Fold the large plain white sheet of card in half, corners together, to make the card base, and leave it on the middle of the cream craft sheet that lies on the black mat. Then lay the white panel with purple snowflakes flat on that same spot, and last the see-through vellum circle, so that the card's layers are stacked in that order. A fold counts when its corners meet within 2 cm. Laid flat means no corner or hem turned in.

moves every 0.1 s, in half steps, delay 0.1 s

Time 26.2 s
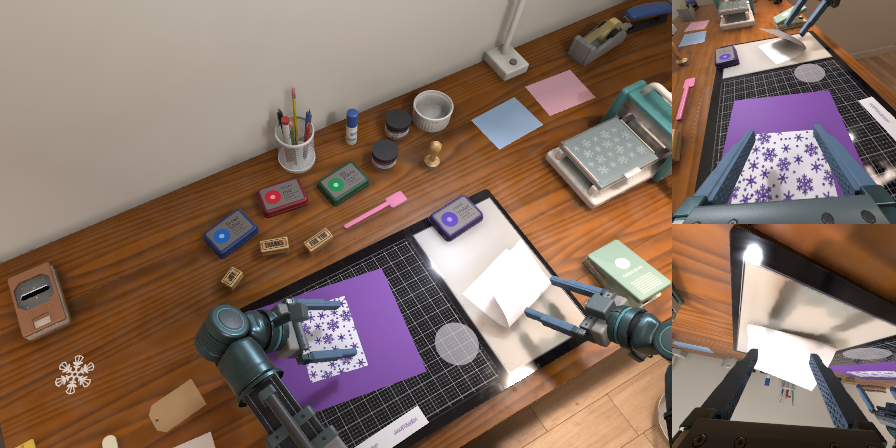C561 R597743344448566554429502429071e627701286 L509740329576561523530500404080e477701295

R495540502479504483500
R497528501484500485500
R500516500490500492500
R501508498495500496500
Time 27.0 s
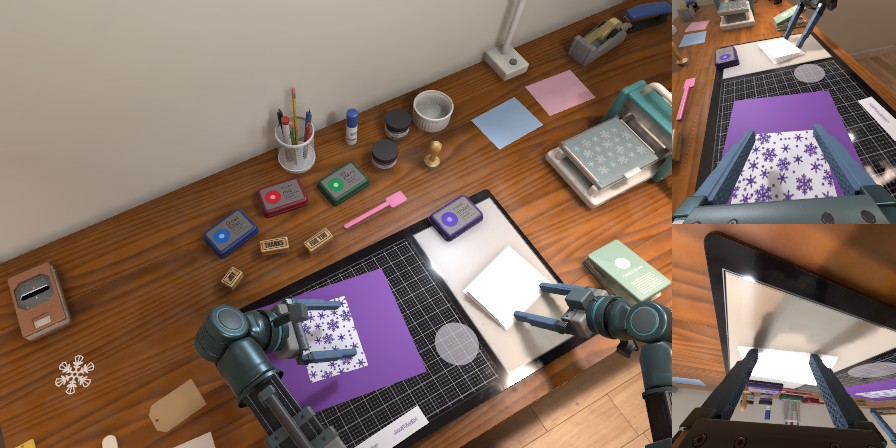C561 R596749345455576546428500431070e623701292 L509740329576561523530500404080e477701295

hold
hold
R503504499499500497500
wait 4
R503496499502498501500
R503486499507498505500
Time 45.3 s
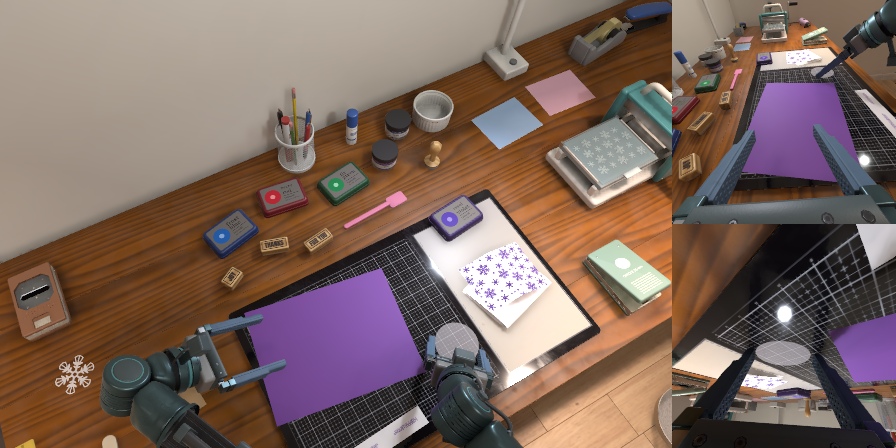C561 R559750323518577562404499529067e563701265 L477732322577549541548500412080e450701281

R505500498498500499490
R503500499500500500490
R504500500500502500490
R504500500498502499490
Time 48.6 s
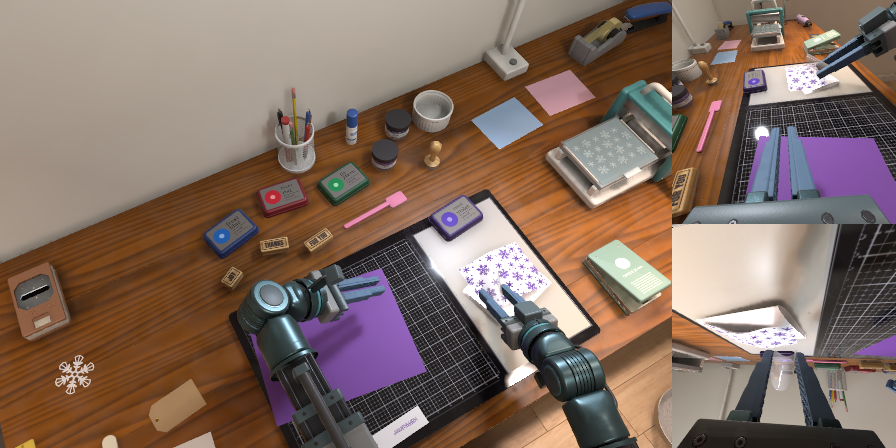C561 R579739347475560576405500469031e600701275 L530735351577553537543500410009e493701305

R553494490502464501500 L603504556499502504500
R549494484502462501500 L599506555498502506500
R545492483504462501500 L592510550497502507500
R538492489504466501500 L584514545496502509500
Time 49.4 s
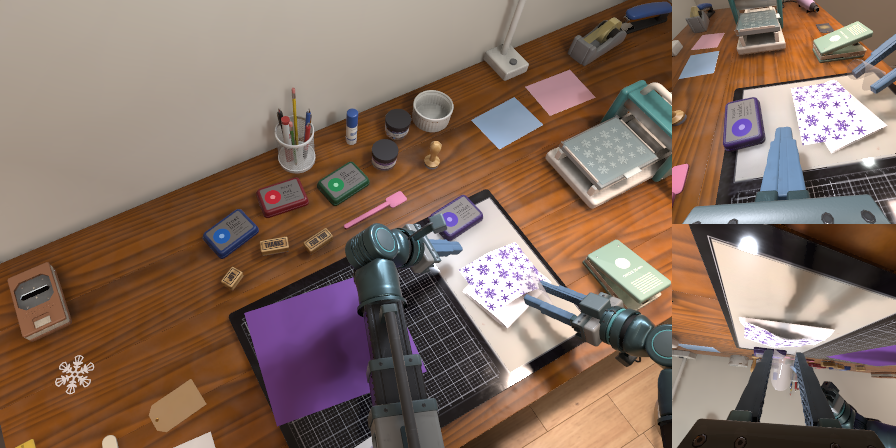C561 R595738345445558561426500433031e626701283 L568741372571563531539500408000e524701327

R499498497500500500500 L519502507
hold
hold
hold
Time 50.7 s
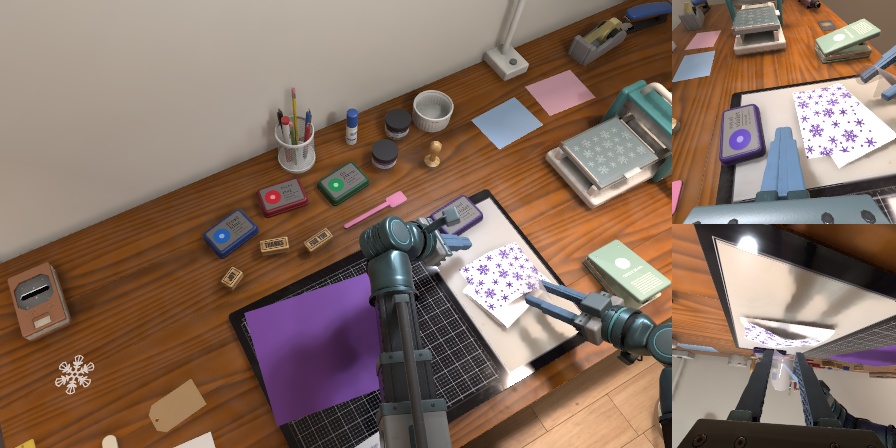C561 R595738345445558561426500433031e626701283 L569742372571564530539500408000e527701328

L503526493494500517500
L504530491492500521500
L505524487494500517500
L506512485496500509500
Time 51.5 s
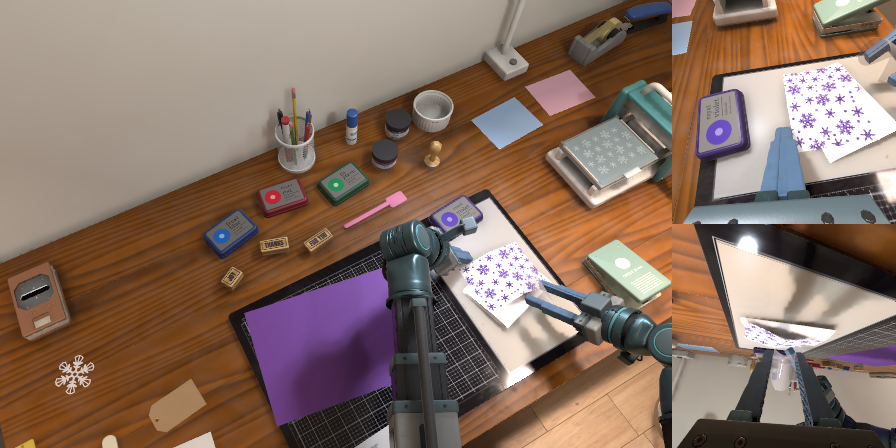C561 R595738345445558561426500433031e626701283 L570749367560576526539500408000e533701325

L494496472
L495496474
L497498480
L497498484
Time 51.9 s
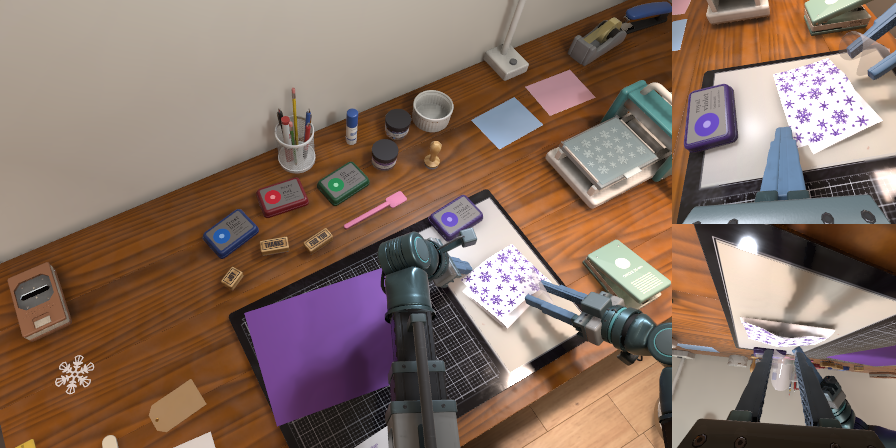C561 R595738345445558561426500433031e626701283 L569749362560576526539500408000e532701320

hold
hold
hold
hold
R497498501 L498492499501500496500
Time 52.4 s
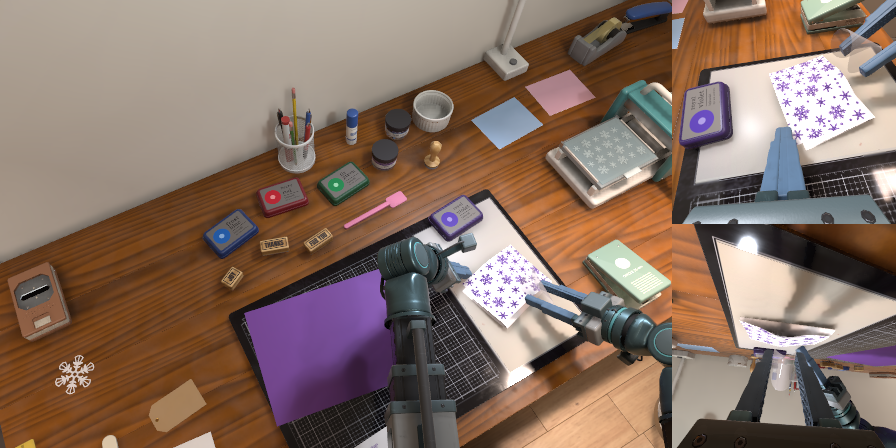C561 R595738345445558561426500433031e626701283 L569749360560576526539500408000e532701319

R495498507 L494486500503500493510
R493498512501500498500 L478476500505498487500
R492500516 L460468498509498482530
R489500517498500499500 L439460492510496478500
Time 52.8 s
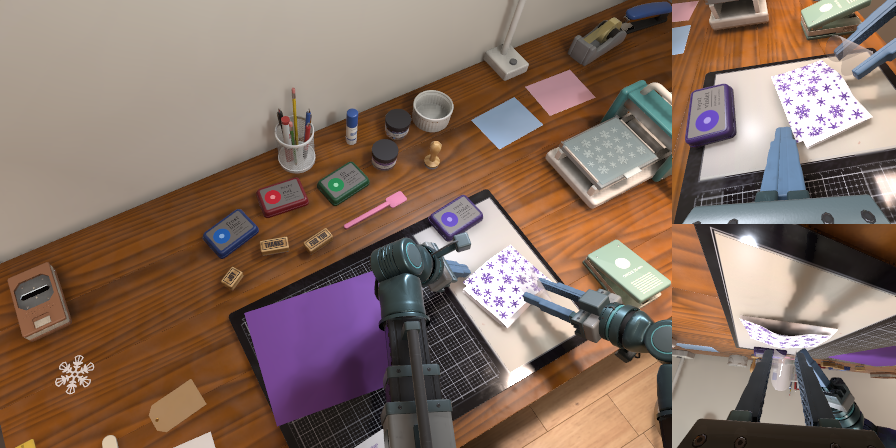C561 R594738347446558561426500433031e625701285 L566746361565571528540500408000e525701317

R488500519 L421454487511494476540
R488500519 L411452486511494476536
R489502517499500497500 L409450485511494476540
R493508512495500496500 L414450484511494476527
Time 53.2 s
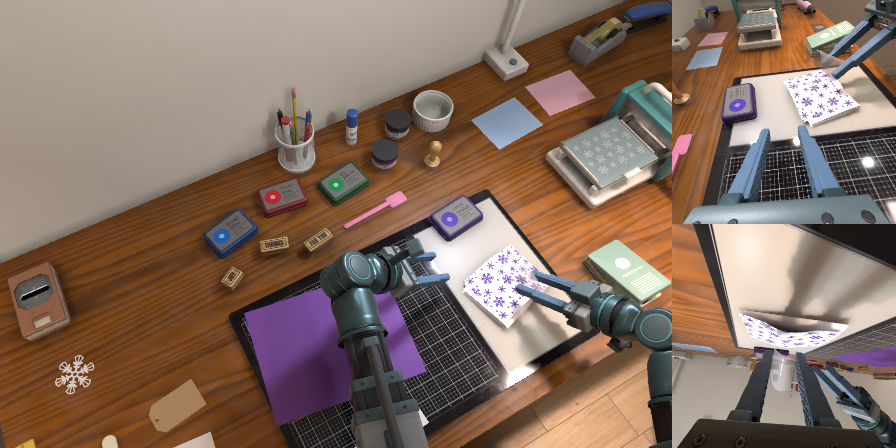C561 R591739352446559560426500433031e623701290 L549737358574556536543500410052e506701310

R495516507492500493500 L420450485510494478521
R497522503489500489500 L436460488509496482500
R500524500489500489500 L458472493506498489500
R502518501490500492500 L481484495
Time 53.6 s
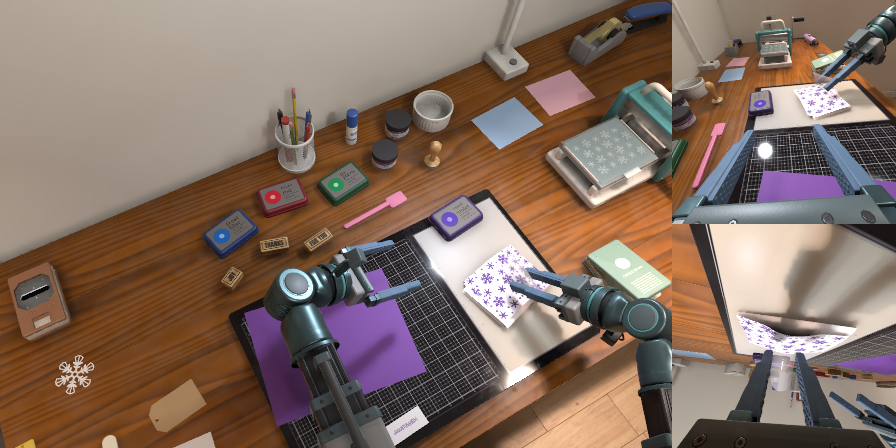C561 R590743353449566556426500433031e620701294 L533728356580542542547500412080e493701306

R501512498494500493500
R501506498 L501496498500500500500
hold
R501500498500500500500
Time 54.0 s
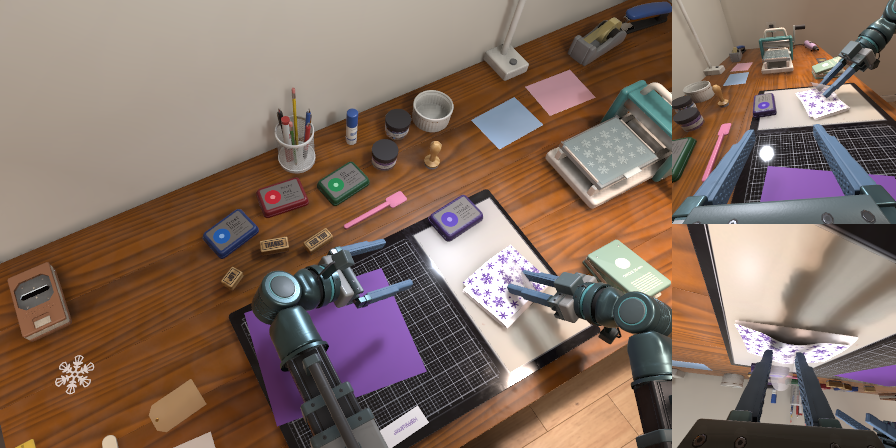C561 R590745353452570554426500433031e619701295 L532727355581541543547500412080e492701306

hold
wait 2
L503498499
hold
hold
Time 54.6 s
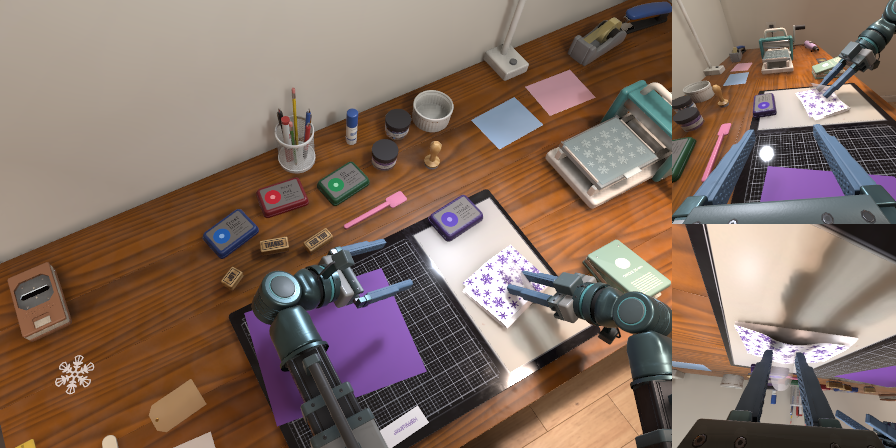C561 R590745353452570553426500433031e619701295 L532727356581541543547500412080e493701306

hold
R501496498500500500540
R501496498500500500540
R501496498500500500540
R501496498500500500540
R501496498500500500540
R501496498500500500540
R501496498500500500527
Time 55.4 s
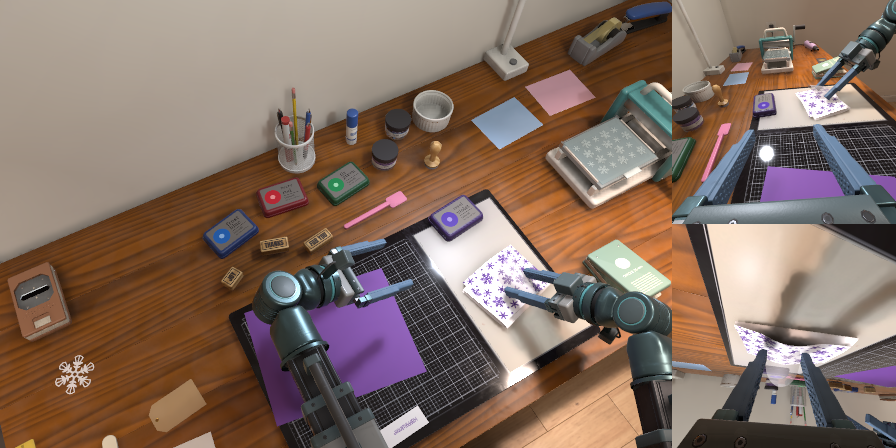C561 R590745353452570553426500433061e619701295 L532727356581541543547500412080e493701306

hold
hold
hold
R501490496503500503500
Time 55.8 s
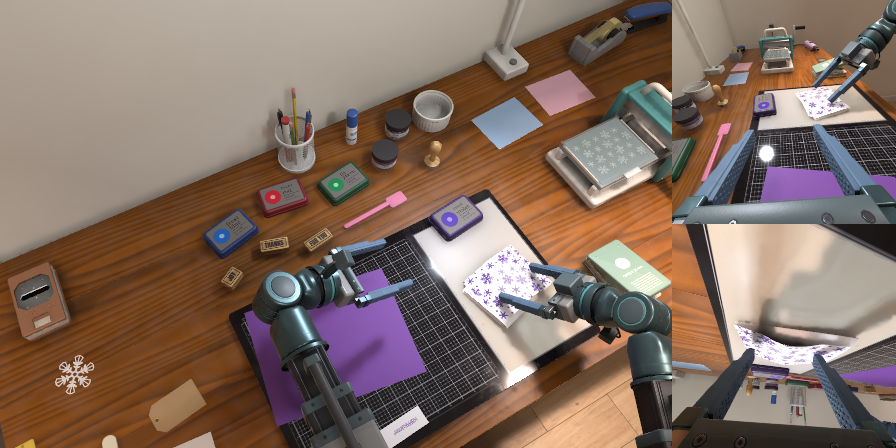C561 R590745353452570553426500433080e619701295 L532727356581541543547500412080e493701306

R504480495508500507500
R514464486514500514500
R529448475521500519500
R548440458524500522500
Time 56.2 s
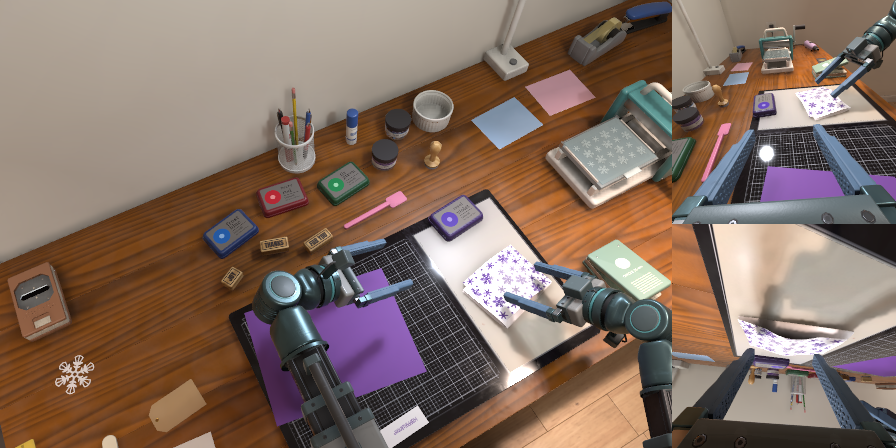C561 R593739351446560559426500433080e625701289 L532727356581541543547500412080e493701306

R563440447524500522500
R563446447521500519500
R550460459515500512500
R530476477508500507500
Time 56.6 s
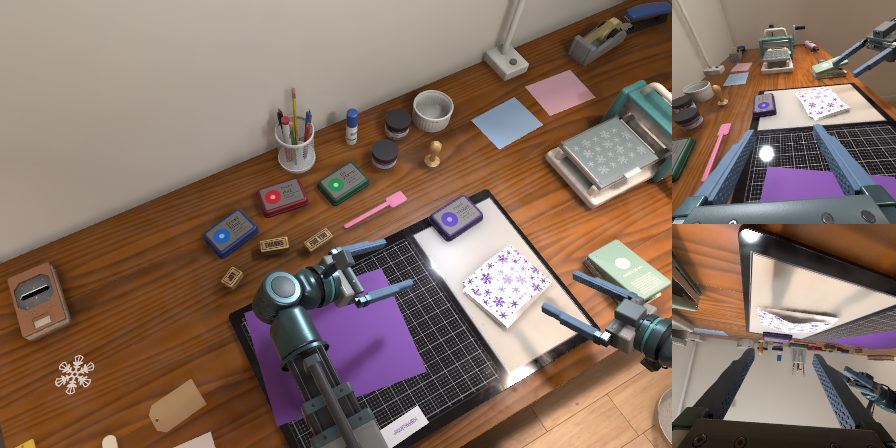C561 R605729341440543567426500433080e637701275 L532727356581541543547500412080e493701306

R512488490
R503496497502500501500
hold
hold
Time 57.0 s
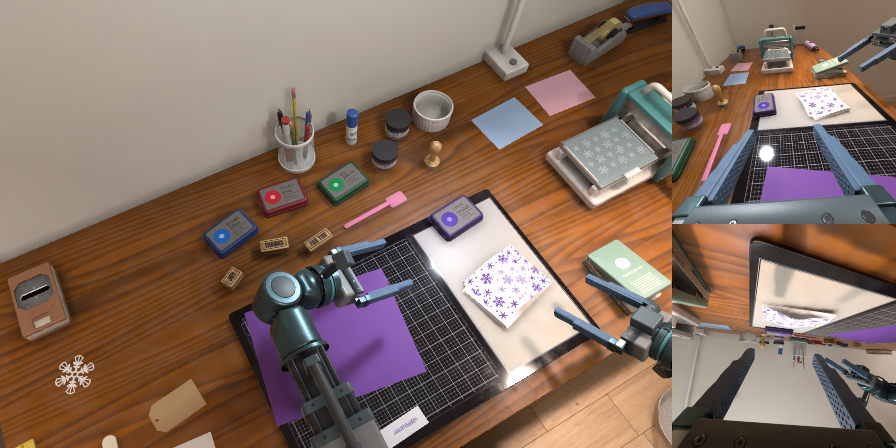C561 R607728340439542567426500433080e638701274 L532727356581541543547500412080e493701306

hold
hold
hold
hold
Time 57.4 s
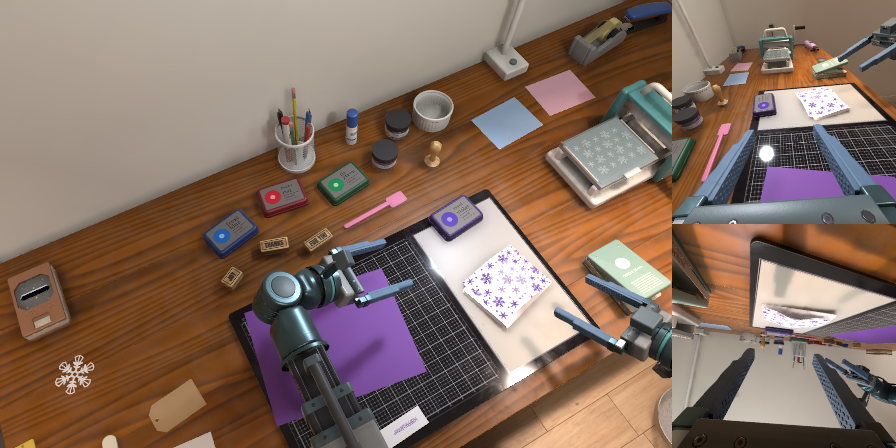C561 R607728340439542567426500433080e638701274 L532727356581541543547500412080e493701306

hold
hold
hold
hold
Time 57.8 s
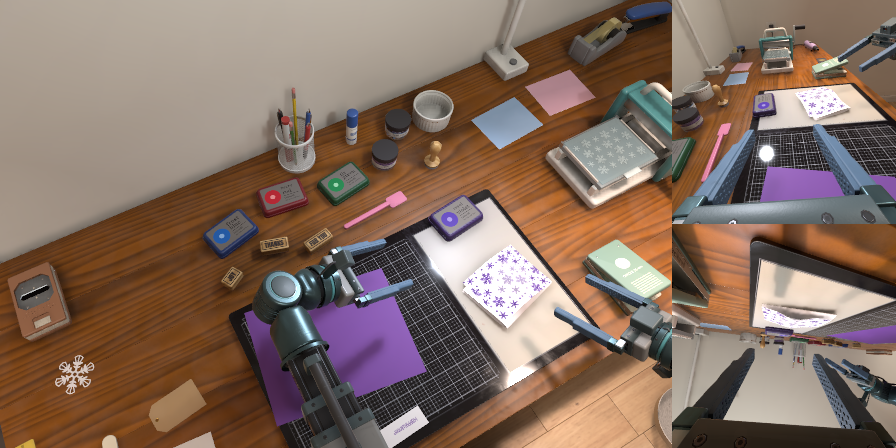C561 R607728340439542567426500433080e638701274 L532727356581541543547500412080e493701306

done
